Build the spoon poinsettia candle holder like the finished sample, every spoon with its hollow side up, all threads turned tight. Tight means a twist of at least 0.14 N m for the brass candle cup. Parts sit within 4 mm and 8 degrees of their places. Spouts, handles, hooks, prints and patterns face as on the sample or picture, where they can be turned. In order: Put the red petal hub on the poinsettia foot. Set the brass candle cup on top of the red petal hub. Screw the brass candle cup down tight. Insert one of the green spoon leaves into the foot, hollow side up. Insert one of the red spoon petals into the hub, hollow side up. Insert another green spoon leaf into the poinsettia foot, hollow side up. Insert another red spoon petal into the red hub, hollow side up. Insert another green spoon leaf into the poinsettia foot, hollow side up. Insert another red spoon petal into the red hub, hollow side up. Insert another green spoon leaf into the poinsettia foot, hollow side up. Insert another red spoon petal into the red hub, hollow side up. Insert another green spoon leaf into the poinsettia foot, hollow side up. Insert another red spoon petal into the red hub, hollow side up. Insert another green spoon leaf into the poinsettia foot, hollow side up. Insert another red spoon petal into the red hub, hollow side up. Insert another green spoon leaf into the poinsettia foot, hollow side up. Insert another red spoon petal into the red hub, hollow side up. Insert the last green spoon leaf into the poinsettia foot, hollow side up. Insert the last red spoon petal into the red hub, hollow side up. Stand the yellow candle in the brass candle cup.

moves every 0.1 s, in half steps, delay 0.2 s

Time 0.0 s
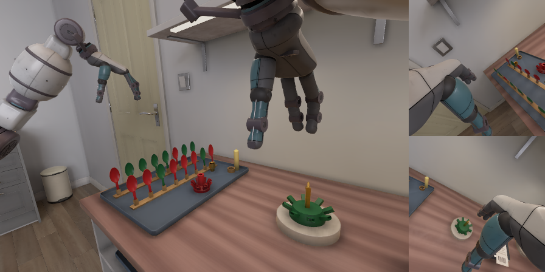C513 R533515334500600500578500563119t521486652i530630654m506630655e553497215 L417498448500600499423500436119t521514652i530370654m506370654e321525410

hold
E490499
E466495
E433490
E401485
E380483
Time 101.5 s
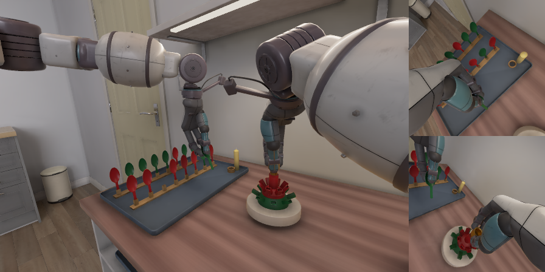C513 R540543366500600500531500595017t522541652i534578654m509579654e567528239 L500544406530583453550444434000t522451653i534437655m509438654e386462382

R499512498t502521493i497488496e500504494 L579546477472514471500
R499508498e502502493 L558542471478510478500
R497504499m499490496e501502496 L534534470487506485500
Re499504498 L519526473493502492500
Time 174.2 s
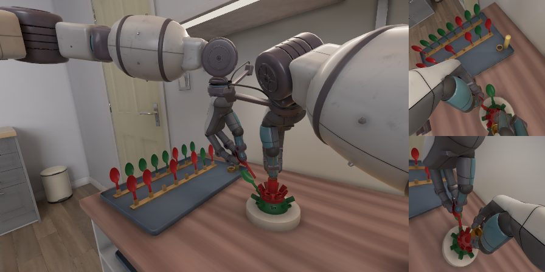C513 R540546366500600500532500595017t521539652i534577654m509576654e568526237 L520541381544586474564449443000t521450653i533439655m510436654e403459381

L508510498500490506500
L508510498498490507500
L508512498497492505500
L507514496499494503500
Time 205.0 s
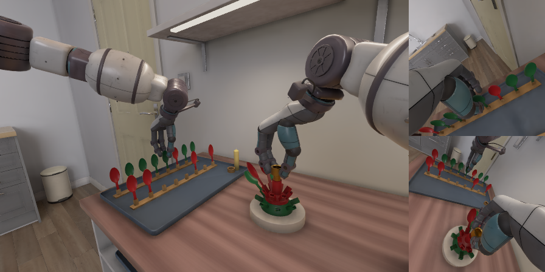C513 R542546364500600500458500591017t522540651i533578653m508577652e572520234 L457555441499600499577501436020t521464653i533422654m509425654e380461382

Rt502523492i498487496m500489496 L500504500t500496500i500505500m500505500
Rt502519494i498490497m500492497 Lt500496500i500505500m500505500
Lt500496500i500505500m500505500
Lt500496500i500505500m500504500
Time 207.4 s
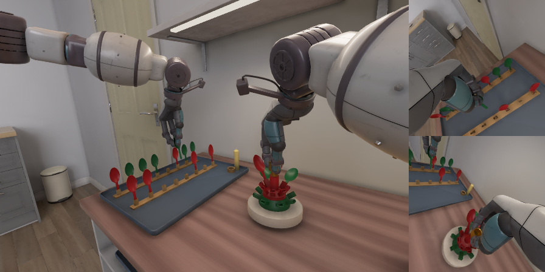C513 R541543366500600500523500597016t521540652i534577654m509577654e572520236 L477541430518595477566470431000t521450652i533437654m508437653e380457381

R496488501500516500500t502520494i497488496m499489495 L607520434468516466500
R497492499t502518494i497489496m499490495 L604530433466516467500e536546507
R499500498499500498500t502517495i498490497m500491496 L604536431468516466500t502481493i498511496e538550507
R499508498t502516495i498491497m500492496 L599538430468516466500e537554505
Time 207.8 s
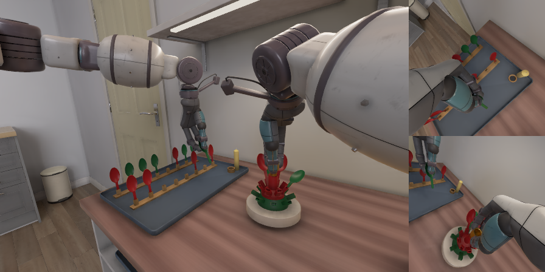C513 R540543366499600500536500593017t521539653i534577654m508577654e571520238 L501545415535580452547441434000t521450652i533437654m508437653e388465383

R497512499 L582542434471514469500e528558503
R497506499t501517495 L564540444477510474500e521552502
R497506497 L542536455486508483500
Rt502520493i499489496m500491496 L526526469493504490500
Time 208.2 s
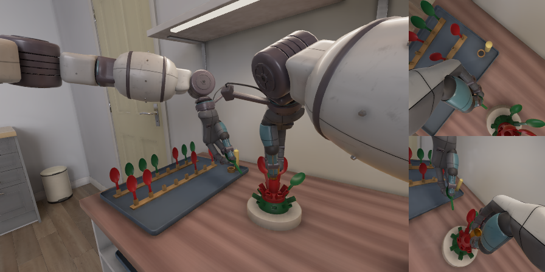C513 R540545366500600500536500593017t522539653i533577654m509576654e570521237 L519552401544560433526421445000t521450652i534437654m508437653e395476384

Rt502521493i499488496m500490496 L512516484
Rt502522493i498488496
Rt502523493m499489496 L498500501
hold
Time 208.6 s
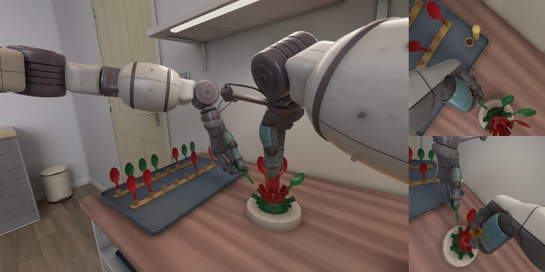C513 R540545366500600500536500593017t522539652i534577654m509576653e570522237 L523556397545556431521418447000t521450652i534437654m508437653e397479383

R500504500
Lt502480492i497511495m500508496
Rt502521493m500490496 L505502496
L513508487499498503500
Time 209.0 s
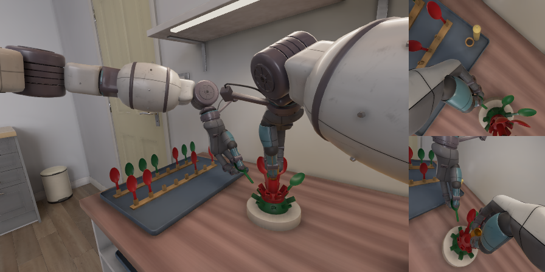C513 R540545366500600500536500593017t521539653i534577654m508576654e570522237 L523556397545556431521418447000t521450652i534437654m508437653e396479384

L515512482
L515512481499498503500
L512512479
L510512480
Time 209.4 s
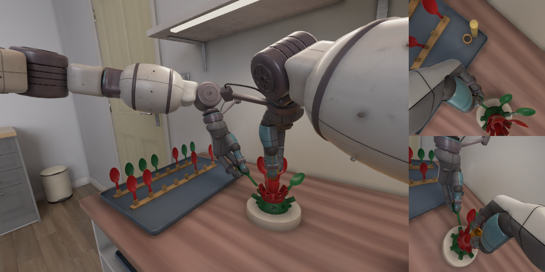C513 R540545366500600500536500593017t521539653i534577654m509576654e570522237 L525558393545556431523418448000t521450652i534438654m509437654e399480383

L510512480
L514512477
L515514474
L514516472e510498499
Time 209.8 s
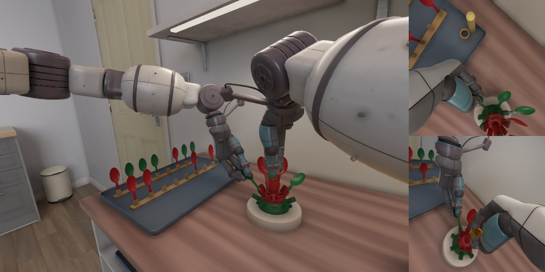C513 R540545366500600500536500593017t521539653i533576654m509576654e570521237 L527559391545556431523418448000t521450652i534438654m509437654e400481383

L513516475
Rt503522493i499491497m500491496
Lt503480492i497510496m499510495
hold
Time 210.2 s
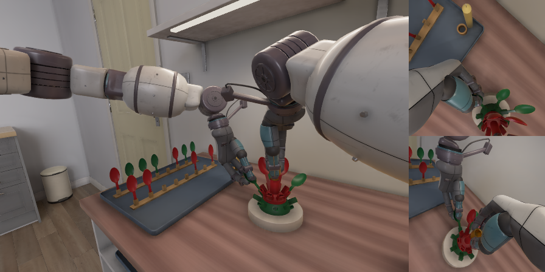C513 R541545365501600500537500593017t520537653i533575654m509575653e570521237 L528561388546557431523418448000t521450652i534437654m509437654e401480383

hold
L502506493495500497500t501490497i499505498m500505498
L497504499494498496500t500501500i500501500m500501500
L496504501495498497500i500500499m500499500
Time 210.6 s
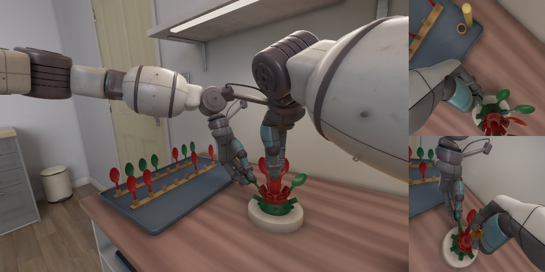C513 R541545365500600500537500593017t520537653i534575654m509575653e570521237 L528561388546556431523418448000t521449652i534437654m509437654e401480383

L499502498497500499500i500499500
Rt504524492 L501502497t500500499m500499500
Lt500501500i500499500m500499500
Lt500505500i500495500m500495500
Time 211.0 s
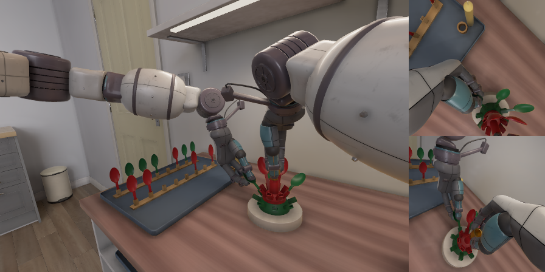C513 R541545365500600500537500593017t521538653i534575654m509575653e570522237 L528561388547553430522416451000t521452652i534435655m509435654e399482383

L499500503t500511501i500488500m500488500
Rt504524492i498489496 L493494511t500513501i499484500m500486500
L488486521t500513501i499486500m500487501
L483480526t500511500i500489500m500489500
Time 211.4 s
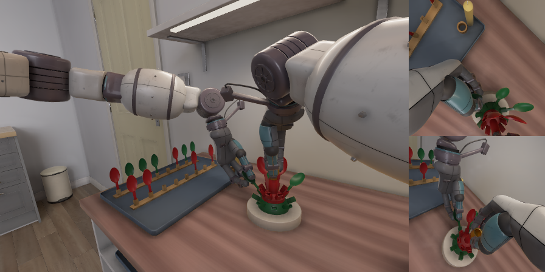C513 R540546366500600500536500593017t521539652i534576654m509576653e570522237 L527561389547553430522416451017t521462653i534424655m509424654e399482383

L481480527t500507500i500494500m500493500
L481480527503498503500t500503500
L480476530507496508500t500499500
L473470534515494514500t500499500e498456501
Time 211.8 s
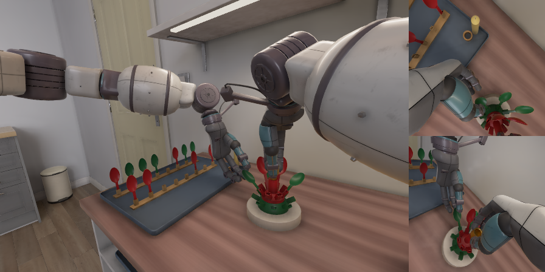C513 R540546366500600500536500593017t522539652i534576654m509576653e570522237 L524557394548554430522416450038t521472653i534413655m509414654e396481383

L465464541522490522500
L453454549528486529500
Rt504525492i497488496m499489496 L444450556533486531500
L439452559534486533500e502434493
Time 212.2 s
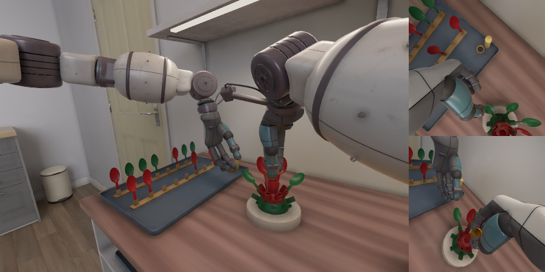C513 R540546366500600500536500593017t522539652i534576654m509576653e570522237 L516549404543570443538429441037t521471653i533413655m509413654e395470383

L437456560534484535500e510436491
L437458558535482537500e513442489
Rt503524492m500490496 L434470557535482537500e516456491
L435474559534484535500e516460491
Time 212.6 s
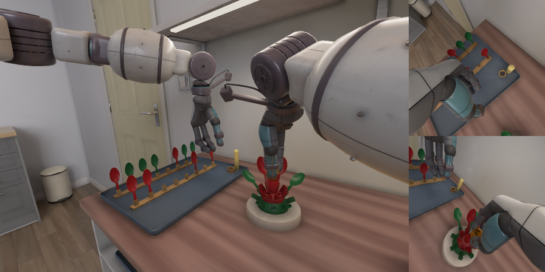C513 R540546366500600500536500593016t522539653i533576654m508576654e570521237 L503541416531588464558453433037t521471653i533413655m509413654e394459382

Rt503522493i498488496 L436492556534486535500
L451516543531488530500
L469536529524490524500
L486544515516492516500
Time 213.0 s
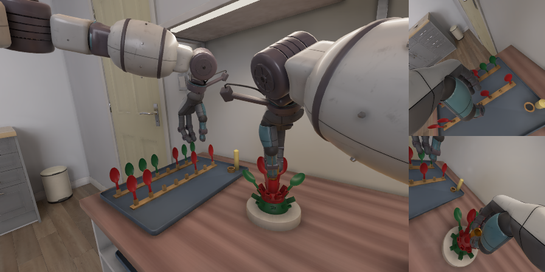C513 R540545366500600500536500593017t522539653i533577654m509576654e570522237 L488537428510599490573486434037t521471653i533413655m509413654e397452380

L496538506507496510500
L500520500
hold
hold
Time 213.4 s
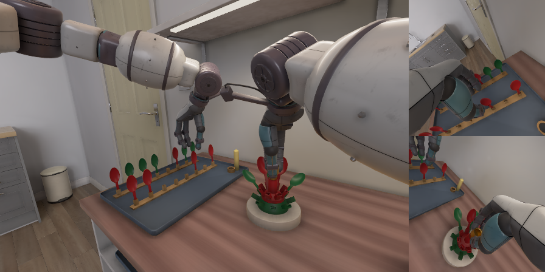C513 R540545366500600500536500593017t522539653i533576654m509576654e570522237 L485545432500600500577499436037t521471653i533413655m509413654e403455380

Rt502521493i498489496m500491496 L501512504t500499500i500501500m500501500
L502524506t500495500i500505500m500505500e513504500
L502530506e513506500
Rt502522493 L504526505t500496500i500505500m500505500
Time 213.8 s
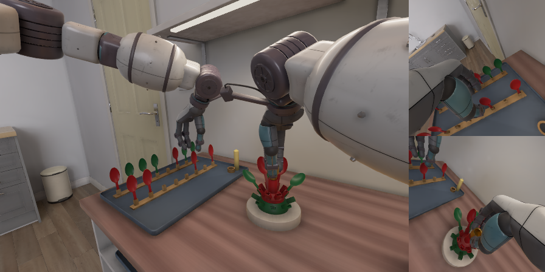C513 R540545366500600500536500593017t522539653i533577654m509576653e570522237 L485548432500600500577500436034t521469653i533415655m509415654e404455380

Rt502523492i498488496m499490496 L501528504t500496500i500505500m500505500
L502528506i500505500m500505500
L503528503t500496500i500505500m500505500
Rt503524492i498487496 L503524501t500496500i500505500m500505500
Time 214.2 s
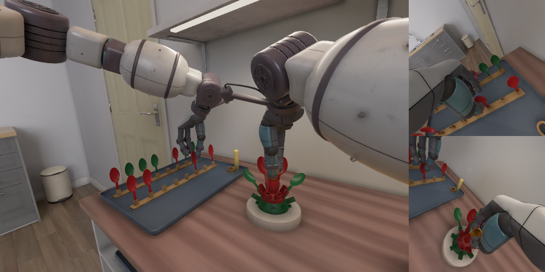C513 R540546366500600500536500593017t522539653i533577654m509576653e570522237 L485553433500600500577500436023t521465653i534421655m509421654e405457381

L500514500t500496500i500505500m500505500
L500506500501498502500t500496500i500505500m500505500
Lt500496500i500505500m500505500
L502500499500500500500t500496500i500505500m500505500
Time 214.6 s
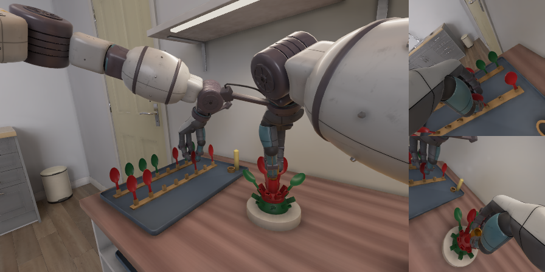C513 R540545366500600500536500593016t522539652i533577654m508576653e570522237 L485557433500600500577500436013t522460653i534427655m509427654e406460381

Lt500496500i500506500m500505500
Lt500496500i500505500m500505500
Lt499495500
Rt502523492i498488496 Lt499495500
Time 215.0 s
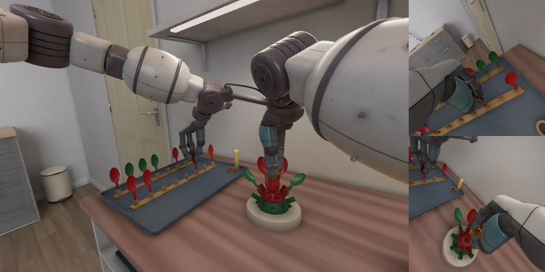C513 R540546366500600500536500593016t522539652i533577654m508576653e570522237 L486557433500600500577500437000t522455653i534434655m509434655e407460381

Lt500497500
Lt501492497i499506498m500505498
Lt502483493i498510496m499509495
Lt503476490i497513494m498513493
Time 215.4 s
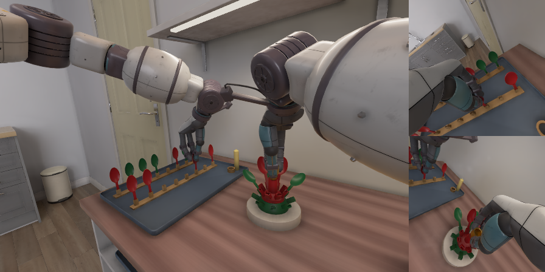C513 R540546366500600500536500593017t522539652i533577654m508576653e570522237 L486557433500600500577500437000t521452654i534435655m509435655e407460381

L501498502
L501484502i496512495
L500470500
L501458497499500498500e489478497
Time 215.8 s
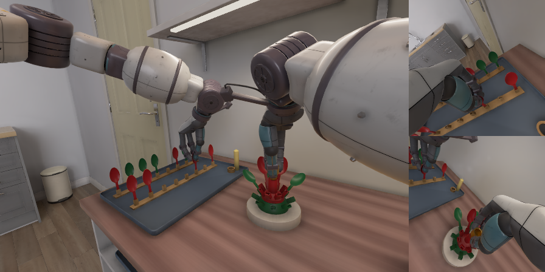C513 R540546366500600500536500593017t522539652i533577654m508576653e570522237 L486556433500600500577500437000t521450653i534437654m508437654e407460381

L503452495497500497500e488470495
L509442482494500494500
L520440464492500488500
L534442443488500483500
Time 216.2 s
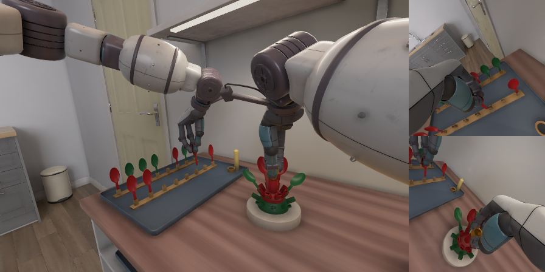C513 R540546366500600500536500593016t522539652i533577654m508576653e570522237 L487545431503600498577497437000t521450653i533437654m507438653e403454380

L544448423488500481500e486476496
L553458411485498480500e492482496
L560470405485498480500e501490497
L561484403485500480500e502500499
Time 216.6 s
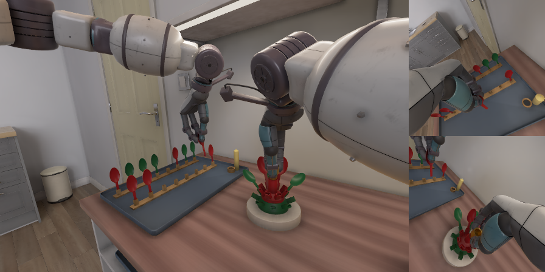C513 R540545366500600500536500593017t522539652i533577654m508576653e570522237 L495535418515599491576483437000t521450653i533437654m507438654e400450380

L561492403485500480500e506504500
L560510407483500480500e513514502
L562520413485500480500e520516502
L555534430486500481500e516520503
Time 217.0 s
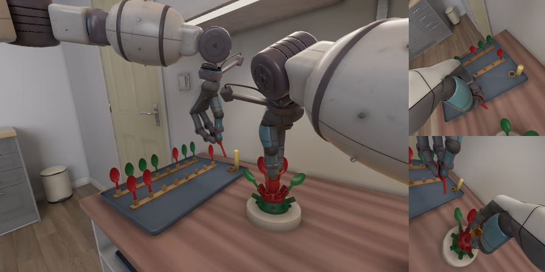C513 R540545366500600500536500593016t522539652i533577654m508576653e570522237 L510532395531593481572464441000t521450653i533437654m507438654e402450379

L543540451489500485500i497513495m500509495e512526505
L529540472493500490500
L519536486
L509518495
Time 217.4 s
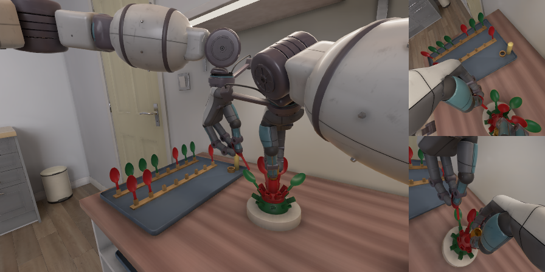C513 R540546366500600500536500593016t522539652i533577654m508576653e570522237 L520539383541588474568452444000t521450653i533437655m508438654e405455380

hold
L500500500
hold
L502504499
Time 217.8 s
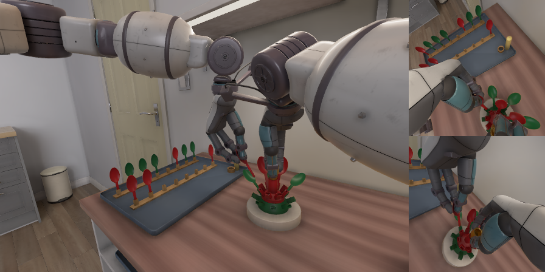C513 R540546366500600500536500593016t522539652i533577654m508576653e570522237 L521541382541587474567451444000t521450653i534438655m508438654e406456380

L507510496501502497500
Rt501523493i498487496 L512516492503502497500
L512520492505502496500
L512520492
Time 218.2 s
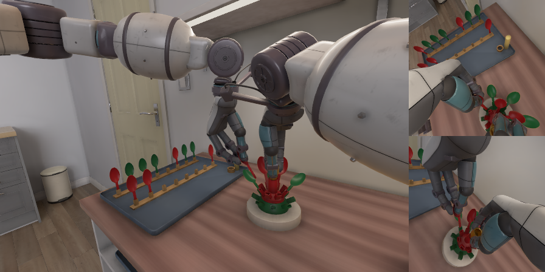C513 R540546366500600500536500593016t522539652i533577654m508576653e570522237 L522542381542587474566451443000t521450653i534438655m508438654e407456380

L510518493502500499500
Rt501521493i498488496 L509516495
L509516495
R499504503t501520493i498489496m500491496 L510520493
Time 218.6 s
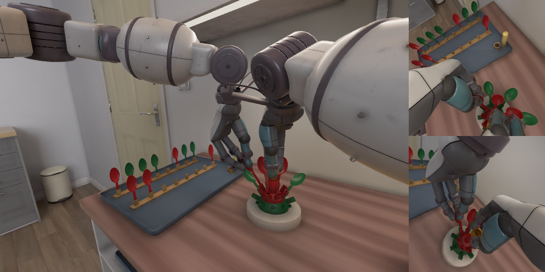C513 R540545366500600500536500593016t521539653i533577654m508576653e570522237 L524546380543587476565452442000t521450653i534437655m508438653e409458380

L513522489
R496504506i498490497 L515526489e522506497
Rt502523492i498489496m500490496 L517528486e522506497
R494504506t503525492 L518530484e522508497
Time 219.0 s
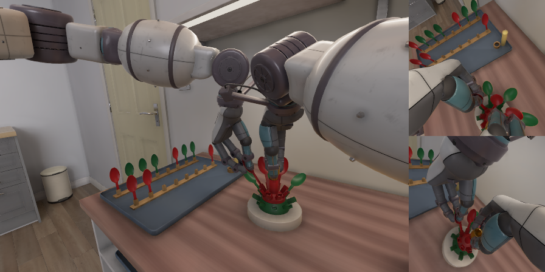C513 R540546366501600500537500593017t520538653i533576654m508576653e570522237 L525548379543587476566452442000t521449652i534437655m508437653e410459380

Rt504526491 L516528484
Rt504527491m500489496
Lm500514493
hold
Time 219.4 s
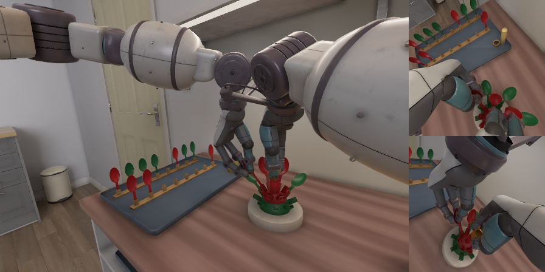C513 R540546365501600500537500593017t519538653i532575654m508576653e570522238 L526549378543587477566452442000t522444650i535433656m508434655e412459380

L513518487
Rt505526492i499490497 L514516485501500502500
L515514481503500503500
L514512479503498503500
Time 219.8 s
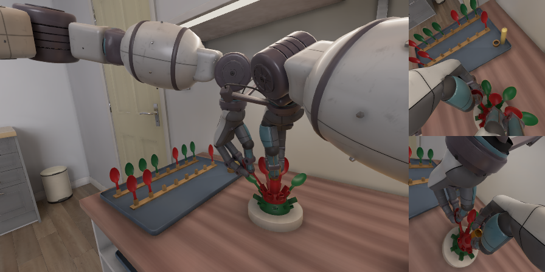C513 R540546365501600500537500593017t519538653i532575654m508576653e570522238 L526549378543587477566452442000t524444651i535432656m512434655e412459380

Rt505525492i499491497m500490496 L515512481503498503500
Rt505523492 L516518484
L517526488498502501500
Rt504522493i499492497m501491496 L516532491
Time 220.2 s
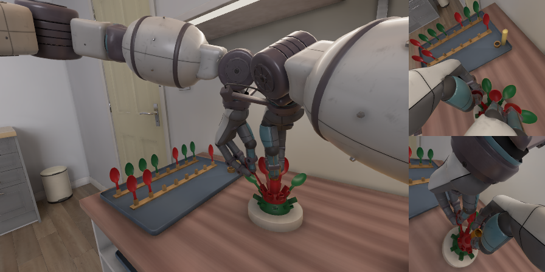C513 R540545365501600500537500593017t520538653i533575654m508576654e570522238 L527548376542589481568456441000t524444650i535432656m512434655e415457379

L516532491496502499500
Ri498491497m500491496
Rt505523492 L509522495
hold
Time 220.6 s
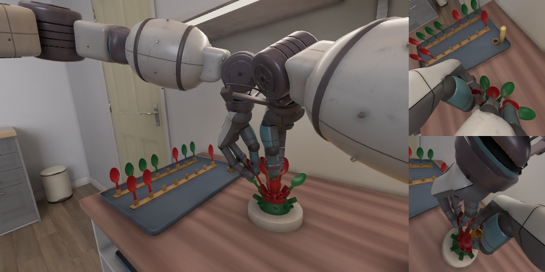C513 R540546365501600500537500593017t520538653i533575654m509576653e570522238 L529550375542588479567454441000t525445651i535433656m512435654e416459379

Rt505525492m500490496
Rt505526491i499489496m500489495 Lt500478490i495519492m496515493
Rt506527491 L506526494t500475488i494520491m495516491
L508528491
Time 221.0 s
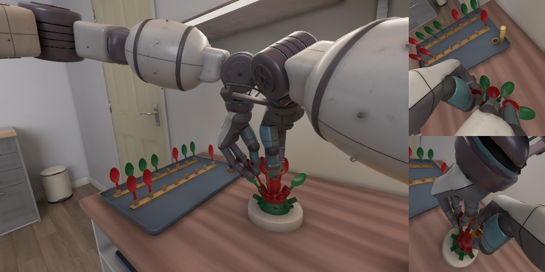C513 R540546365501600500537500593017t520538652i533575654m508576653e570522238 L529550375542588479567454441000t525445651i535433656m512435655e416459379

L508528491t500475488i494521491
hold
hold
L511526496
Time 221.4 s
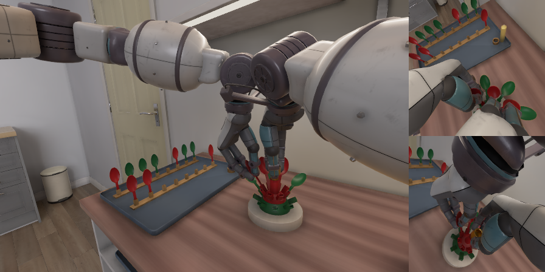C513 R540546365501600500537500593017t520538652i533575654m508576653e570522238 L528551375542588479567454441000t526445650i533431656m512435654e416459379

L513524500
L513524500
hold
hold
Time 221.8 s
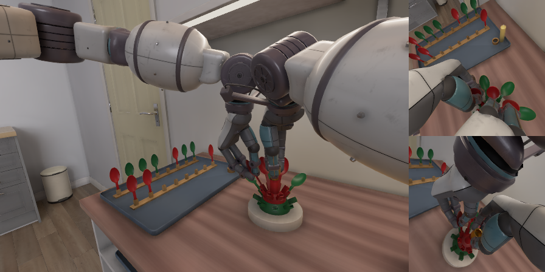C513 R540546365501600500537500593016t520538652i533575654m508576653e570522238 L529551376542588479567454441000t525445650i533431656m511435654e416460379

L503512497506504498500t500481492i497517494m497512494
L499504496513508496500t500494497i499506498m498504498
Rt506526492i498490497 L499502496t500501500i499500500m500499500
R493502504 L501502497504502499500i500499500
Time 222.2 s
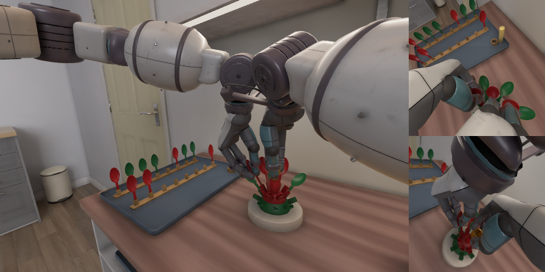C513 R540546366500600500537500593016t520538652i534575654m508576653e570522238 L529551375543588482564456437000t526445651i533431656m511435654e415459379

Lt500501500
Li500500499m500500499
Rt505524492m500490496 L502504499t499504500i499498499m500498499
L500502500t498511501i499493498m500492499
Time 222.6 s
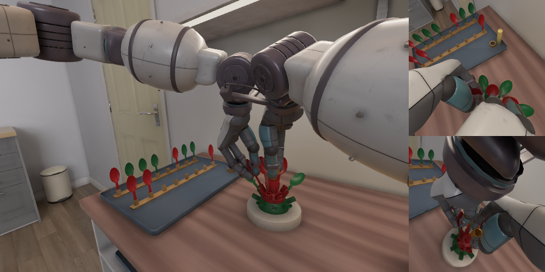C513 R540546366500600500536500593017t521539653i533576654m509576653e570522238 L529550375544588483563456436000t526446650i533429657m512433655e415459379

Rt505522493i498490497 L495488504t496518502i500486499m499487499e491484499
Rm500491497 L485472507t496519502i500488499m499486500
L480460509t498515502i501492500m498489501
L480458509t499510501i501496500m498493501
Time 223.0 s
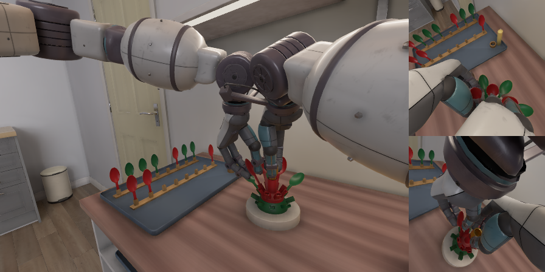C513 R540545366500600500536500593017t522539653i533576654m509576653e570522238 L527548376544588483563456436024t523463652i533416655m511420653e413456379

Rt504521493 L482464508t500505501i501498500
L485472507t500501500
L491482505t500499500
hold
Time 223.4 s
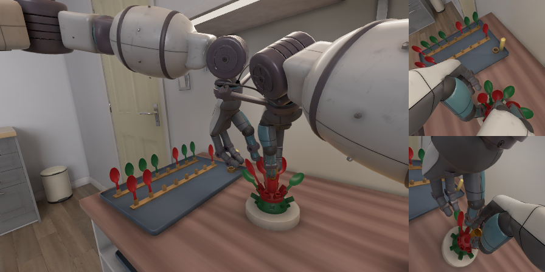C513 R540545366500600500536500593017t522539653i533576654m509576654e570522238 L523540377544588483563456436039t522472653i534413655m509413654e408453379

hold
hold
hold
Rt503520494 L500510506496502501500t500498500i500502500m500501500
L502520512492502502500t500495500i500506500m500505500
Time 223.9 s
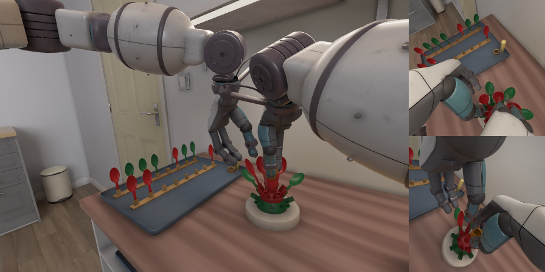C513 R540545366500600500536500593017t523539653i533576654m509576654e570522238 L523539378544588483563456436038t522471653i534413655m509413654e407453379

L505526515490502501500t500495500e507512502
L508526512492502501500t499495500i500506500m500505500
L506526506492502501500t499496500i500506500m500505500
L507530502490500501500t500496500i500506500m500505500
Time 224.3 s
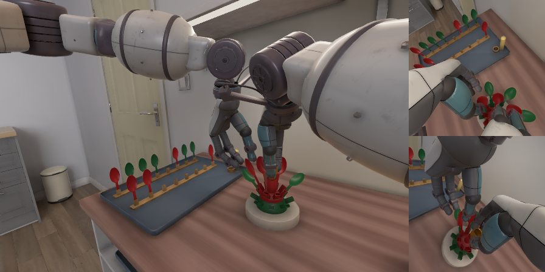C513 R539545366500600500536500593017t523539653i533576654m509576654e570522238 L524543380542588477563453438027t522466653i534419655m509418654e408455380

L509524501492500501500t500496500i500506500m500505500
L510522497492502501500t500495500i500506500m500505500
L505512496t500495500i500506500m500505500
Rt502520494i498490497m499492497 L502506499t500495500i500506500m500505500
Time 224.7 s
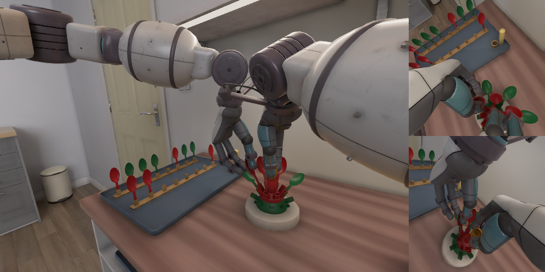C513 R539545366500600500536500593017t523539653i533576654m509576654e570522238 L525549380541586470563450441015t521461653i534427655m509425654e410460380

Lt500495500i500507500m500505500
Lt500495500m500505500
Lt500495500m500505500
Lt500499499i499502499m500502500
